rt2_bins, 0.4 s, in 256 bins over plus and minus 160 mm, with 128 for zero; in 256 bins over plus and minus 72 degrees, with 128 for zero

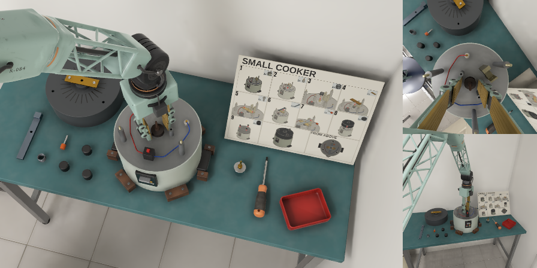R 726 -414 938, 0 0 -100, 71 -71 1, 52. Base. Camera 168 -679 2141, 43 10 -90, 24 -97 0

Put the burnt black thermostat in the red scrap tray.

0 128 128 128 128 128 128 241 128 128 128
